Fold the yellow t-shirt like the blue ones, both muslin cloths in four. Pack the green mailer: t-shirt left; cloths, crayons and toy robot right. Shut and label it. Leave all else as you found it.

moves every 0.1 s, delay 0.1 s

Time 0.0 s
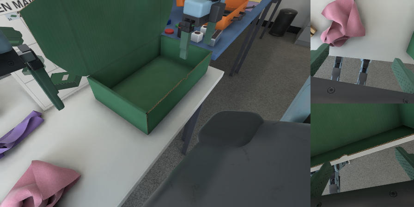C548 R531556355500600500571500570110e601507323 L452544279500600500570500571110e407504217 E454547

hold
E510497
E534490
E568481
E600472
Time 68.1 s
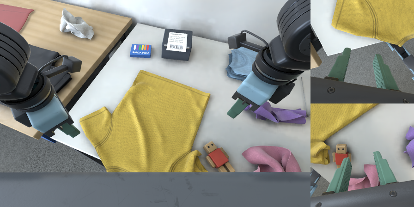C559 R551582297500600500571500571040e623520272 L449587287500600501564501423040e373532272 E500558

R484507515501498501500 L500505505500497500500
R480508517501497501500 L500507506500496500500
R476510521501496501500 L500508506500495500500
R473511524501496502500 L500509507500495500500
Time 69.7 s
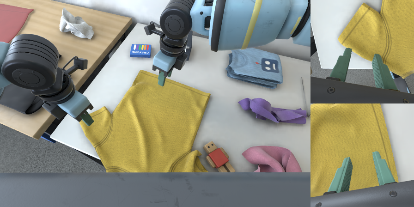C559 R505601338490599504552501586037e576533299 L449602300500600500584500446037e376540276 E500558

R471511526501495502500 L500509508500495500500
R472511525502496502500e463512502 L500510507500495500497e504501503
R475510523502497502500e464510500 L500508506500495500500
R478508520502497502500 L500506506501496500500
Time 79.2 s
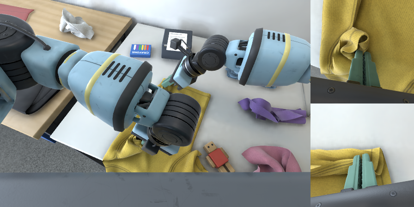C559 R509612340446582520541505591003e603551289 L494611284465593513584537460002e442542302 E500558

R499497501 L505497498503500508500e525486498
L502499499e514493498
L501500500
hold
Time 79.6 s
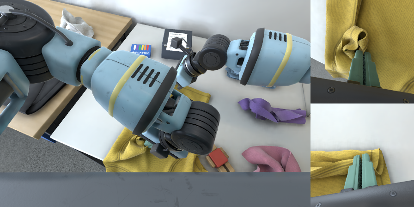C559 R509611341445581520541505591003e603551289 L495611283459590516581544461002e449538301 E500558

hold
R500500499500501500510 L501500500500500500513
R501500499500501501519 L502500499500500500528
R503500499 L504499498
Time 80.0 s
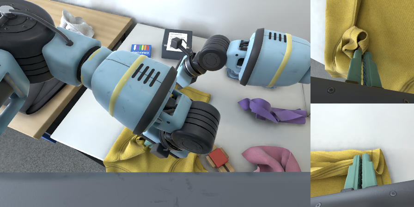C559 R509611341445581521542505591010e604551289 L496611283459590515581544461012e449538301 E500558

R505500497 L507499497499500500515
R509500495 L510499495
R513500494500500499500e510495495 L512499494
R516500493499500497500 L514498494500500498500
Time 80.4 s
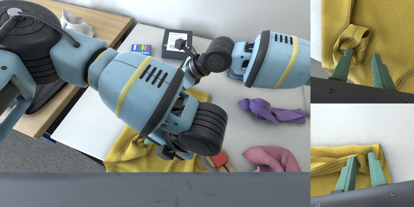C559 R512611339445581521542505591022e606551287 L499611282459590515581543460034e452539300 E500558

R517499492498500494503 L515498493499500496500
R517497492497500492500 L516497493498499494500
R517495492496500490506 L516494493497499492500
R518491492496500488500 L513489494497500491500
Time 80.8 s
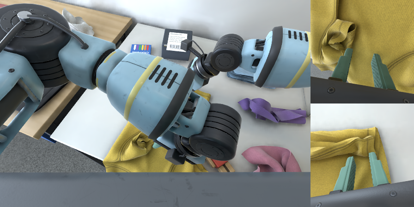C559 R519610336453586518542504591030e610548285 L506609278465593512584537460034e455540300 E500558

R519487491495499487505 L510484496496500489500
R520482491494500486500 L506478498496500488500
R520479491494500485500e496474503 L501474500496500487500
R518478492495500484500 L497475501496500487500
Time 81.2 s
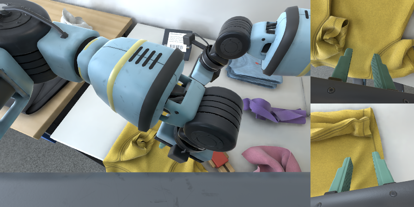C559 R528603332470595511543503590035e610540286 L510601277481598507589520458034e450538301 E500558

R515479493495500485500 L496478502496500488500
R509487495496500491500 L497487501497500493500
hold
hold
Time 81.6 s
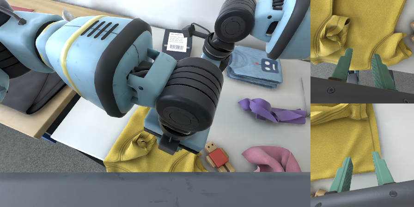C559 R533596329486599505543501590035e608532287 L509594277495600502590505458034e438537302 E500558

hold
L499500501500500500500
hold
R499500501 L500500500
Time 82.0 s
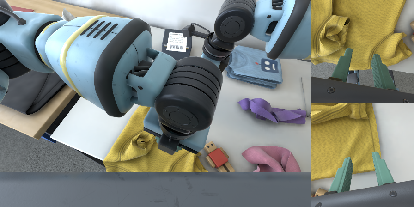C559 R533596329486599505543501590035e607532288 L508594278495600502590505458034e438537302 E500558

R499501501
hold
hold
hold
L499500500500503500500
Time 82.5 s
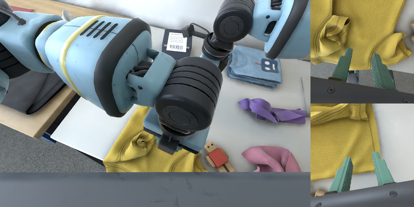C559 R533597329486599505543501590035e607532288 L508594277495600502590505458034e438537302 E500558

L498501501500505500500
L497502501499508500500
L496502501499510500500
L495502501500512500500
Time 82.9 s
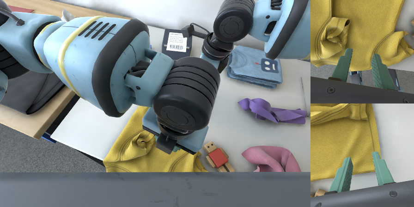C559 R533597329486599505543501590035e607532288 L507594278495600501586505449034e436537302 E500558

L495502501500513499500
L494502502499514499500
L494502502499515500500e492498500
L494503501500515500500
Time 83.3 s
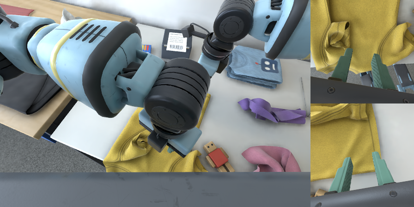C559 R533597329486599505543501590035e607532288 L505595278496600502576504435034e434538302 E500558

L494503501500514500500
L494502502500514500500
L494502502500515500500
L494503502499515499500
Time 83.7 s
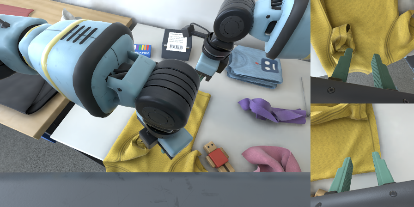C559 R533596329486599505543501590035e607532288 L502596279497600502558504418034e430538302 E500558

L494503502499514499497
L494502501500514500500
L494502501500514500500
L494502502499515500500
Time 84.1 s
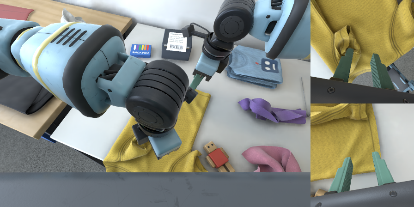C559 R533596329486599505543501590035e607532288 L500597280498600502538503408031e426539301 E500558

L494502502499515500500
L494503502500514500500
L494503501500514500500
L494502501500515499500
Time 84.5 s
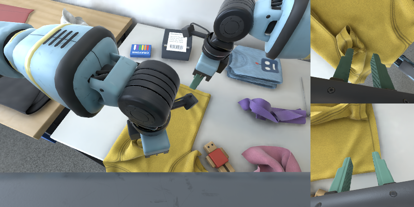C559 R533596329486599505543501590035e607532288 L497598281498600502520502402031e424539301 E500558

L494502502499515499500e492498498
L493503502499514500500
L494503501500514500500
L494502501500515500500
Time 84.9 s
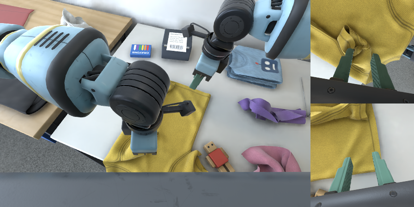C559 R533597329486599505543501590035e607532288 L494600281499600501495501400031e419540300 E500558

L494502502499515500500
L494502502499514500500
L494503501500513499500
L495502501500512499500
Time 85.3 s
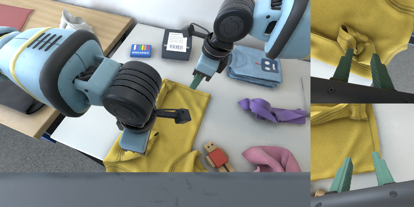C559 R533597329486599505543501590035e607532288 L492600282499600500475500403031e417540300 E500558

L496502501500511500500
L497501501500508500500
L497501501500506500500
hold
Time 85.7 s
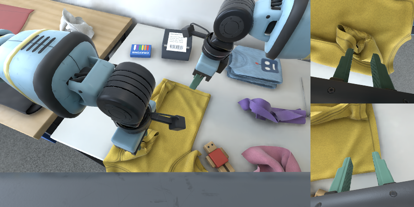C559 R533597329486599505543501590035e607532288 L490601282500600500460500408031e414541299 E500558

hold
hold
L500501500
L500504501
L500505501500500500497
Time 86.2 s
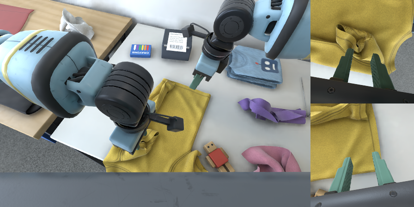C559 R533597329486599505543501590035e607532288 L490601283500600500457500410031e414541299 E500558

L499505501
L499506501
L500506501
L500505502
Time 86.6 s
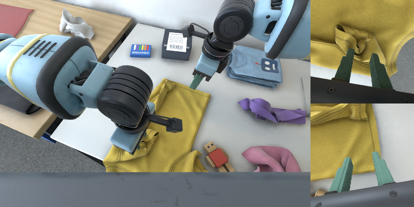C559 R533597329486599505543501590035e607532288 L490604283500600500457500410028e414543299 E500558

L500505501
L499506501
L500506501
L500506501500500500497
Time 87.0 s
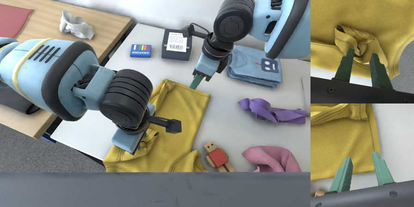C559 R533597329486599505543501590035e607532288 L489606284500600500457500410028e413544298 E500558

L500505500
L499505500
L499506500
L499506500
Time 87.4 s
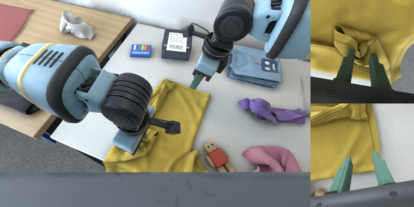C559 R533597329486599505543501590035e607532288 L489609284500600500457500410025e413546298 E500558

L500506501
L500506501
L499505500e501500500
L499505500e501499500
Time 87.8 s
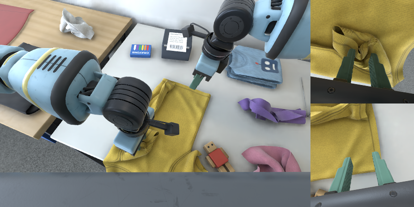C559 R533597329486599505543501590035e607532288 L489611284500600500457500410025e413547298 E500558

L500505500
L500506500
L500505500
hold
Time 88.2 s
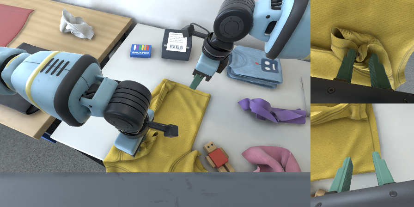C559 R533597329486599505543501590035e607532288 L489614284500600500457500410025e413547298 E500558

L500501500
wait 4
L500500500500500500491
hold
hold
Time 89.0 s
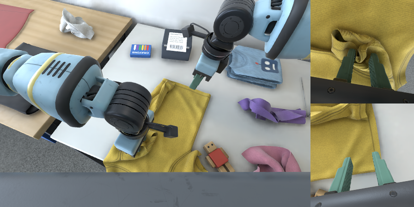C559 R533597329486599505543501590035e607532288 L489614284500600500457500410019e413548298 E500558

hold
L500500500500500500493
hold
L500500500500500500497
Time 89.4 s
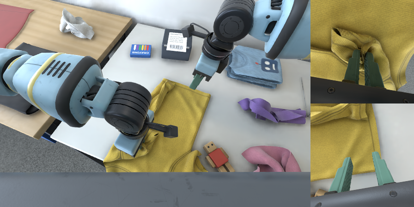C559 R533597329486599505543501590035e607532288 L489614284500600500457500410009e413548298 E500558

hold
hold
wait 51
L501498500500502500500
L503495500500505500500
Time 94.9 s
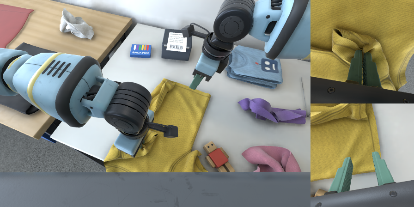C559 R533597329486599505543501590035e607532288 L489614284500600500457500410004e413548298 E500558

L505493500500508500500
L506492500500510500500
L507491500500512500500
L507490499500514500500
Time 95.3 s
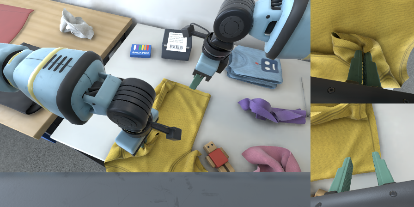C559 R533597329486599505543501590035e607532288 L491611284500600500446500416004e415546299 E500558

L507492499500515500500
L507494498500515500500
L507494498500515500500
L507494497500515500500
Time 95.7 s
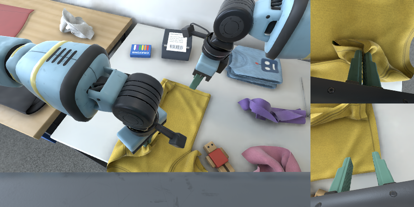C559 R533597329486599505543501590035e607532288 L495607283500600500426500432004e419543300 E500558

L506496497500514500500
L505497498500514500500
L505497498500513500500
L504498498500511500500
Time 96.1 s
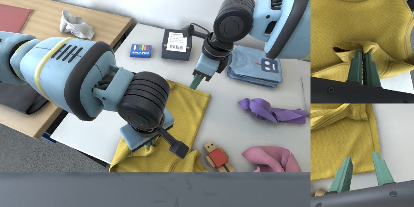C559 R533597329486599505543501590035e607532288 L497606282500600500415500447004e422542300 E500558

L503499498500508500500
L502500499500506500500
hold
L500500500500501500500
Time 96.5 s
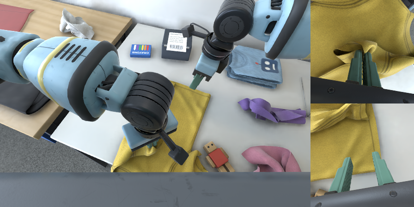C559 R533597329486599505543501590035e607532288 L498606281500600500409500457004e423542301 E500558

hold
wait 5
L499499500500498500500e499496500
L497498501500495500500
L495497501500492500500
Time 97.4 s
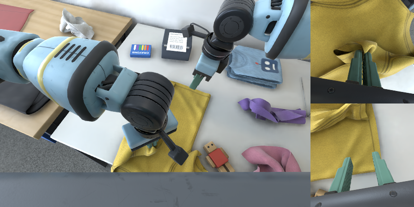C559 R533597329486599505543501590035e607532288 L498606281500600500410500457004e423541301 E500558

L493497502500490500500
L491497503500488500500
L490497503500486500500
L489498503500485500500
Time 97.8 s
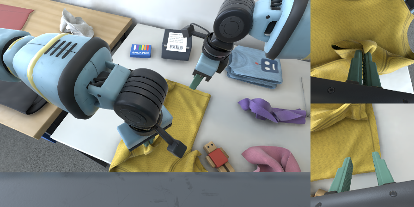C559 R533597329486599505543501590035e607532288 L495604283500600500417500444004e420541300 E500558

L488499504500485500500
L488500504499485500500
L488500504499485500500
L487501504500486500500
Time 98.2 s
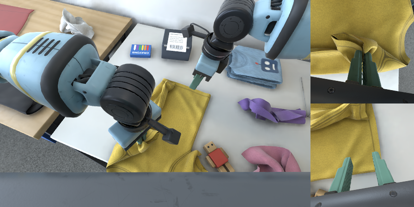C559 R533597329486599505543501590035e607532288 L490604284500600500432500427004e414541299 E500558

L487502505500486500500
L488502504500488500500e487497496
L489502504500490500500
L491502503500492501500
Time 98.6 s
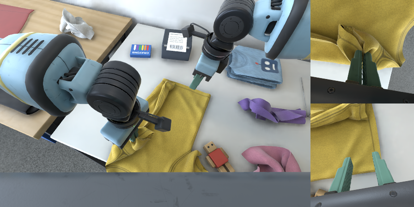C559 R533596329486599505543501590035e607532288 L484604286500600500450500413004e406540296 E500558

L494502502500493501500
L497501501
hold
hold
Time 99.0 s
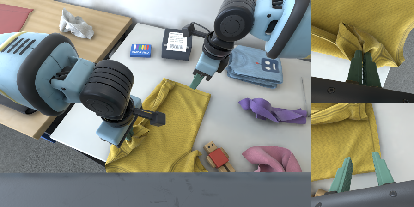C559 R533596329486599505543501590035e607532288 L481604287500600500457499410004e405540296 E500558

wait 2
L501501500
L502503499
L504504499
L504503499500500499500
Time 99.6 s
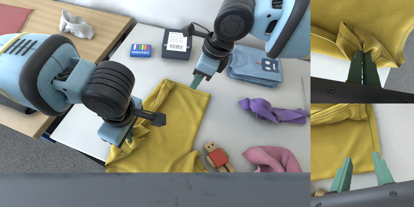C559 R533596329486599505543501590035e607532288 L482605287500600500457499410004e406541296 E500558

L504503498
L504504498
L504504498
L504504499500499500500
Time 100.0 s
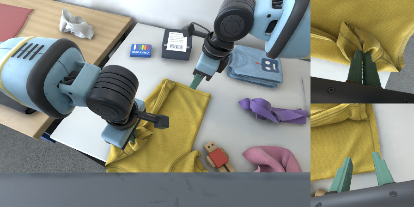C559 R533596329486599505543501590035e607532288 L484607286500600500457500410004e408542297 E500558

L504504499
L504504499
L504504499
L503505498
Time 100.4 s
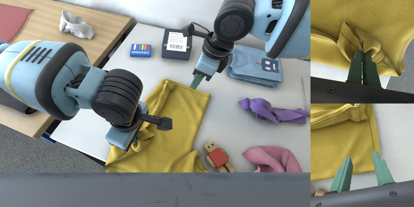C559 R533596329486599505543501590035e607532288 L486608286500600500458500409004e409543297 E500558

L503505498
L503505499
L503504499
L503504499
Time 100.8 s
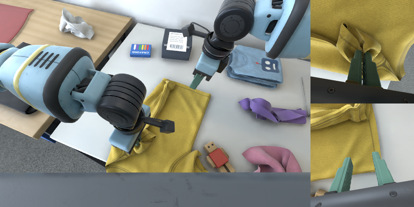C559 R533596329486599505543501590035e607532288 L487611285500600500458500409004e411545298 E500558

L503505499
L503505499
L503505499
L502505499
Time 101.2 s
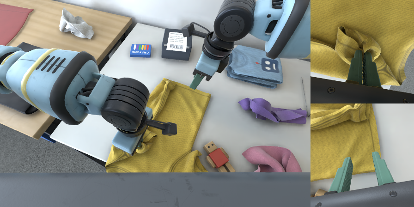C559 R533596329486599505543501590035e607532288 L488612284500600500458500409004e412546298 E500558

hold
hold
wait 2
L501500500501500500516
L501500500501500500540
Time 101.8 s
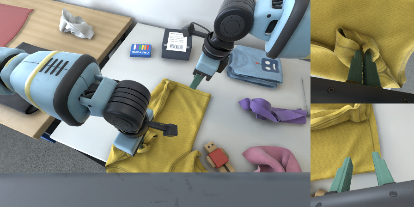C559 R533596329486599505543501590035e607532288 L489613284500600500458500409004e413547298 E500558

L500500500500501500539
hold
hold
L500500500500500500505
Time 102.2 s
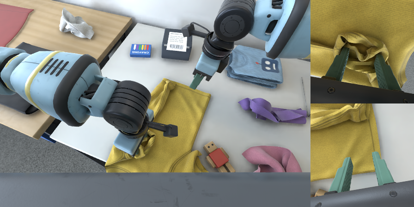C559 R533596329486599505543501590035e607532288 L489613284500600500457500410045e413547298 E500558

L500499500
L500496500
L500489500
L500482500
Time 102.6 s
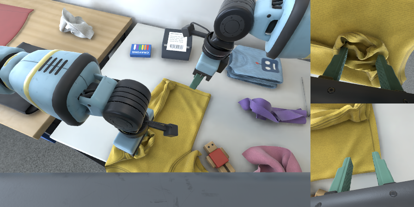C559 R533596329486599505543501590035e607532288 L489612284500600500457500410050e413546298 E500558

L500476500
L500473500500499500500
L502474499500497501500
L504478498500495500500e506484501
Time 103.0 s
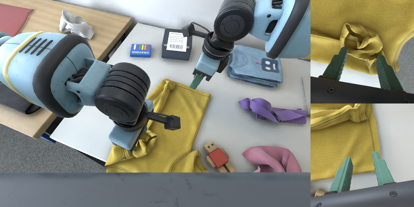C559 R533596329486599505543501590035e607532288 L489602284500600500458501409050e412541298 E500558

L503487499500496500500
hold
hold
hold
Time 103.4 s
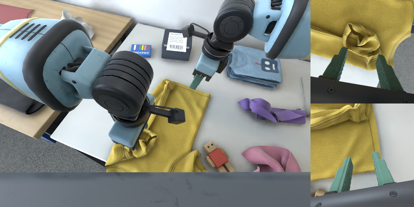C559 R533597329486599505543501590035e607532288 L490597284500600501462501407050e414537299 E500558

R501500500500502499500 L502500498500497500500
R501500500499505499500 L504499497500495500497
R502500500499507499500 L506498497500493500500
R503501500499509499500 L507497496500490500496
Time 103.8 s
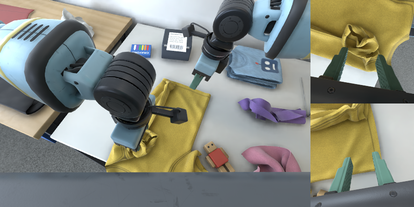C559 R533597329488599505548502588035e606532288 L491597283500600501467501406047e415537299 E500558

R503501500499511498500 L509497495500488500500
R504502500498513498497 L510498494500486500500
R504502500498514498500 L510498494500485500500
R504502500498514498500e498497501 L511498493499485500496
